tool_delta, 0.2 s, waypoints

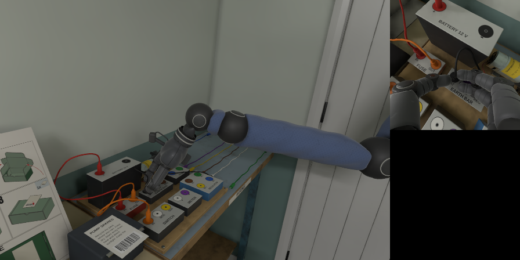R -103 428 690, -50 86 2, 4 0 100, 11, tips 0 -19 159, 15 12 157, -15 17 160. Base. Camera 1304, 3 33 94, 100 -8 0

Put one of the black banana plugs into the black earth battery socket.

R498500497500500500511t500497500i500512504m500503501 B500500500
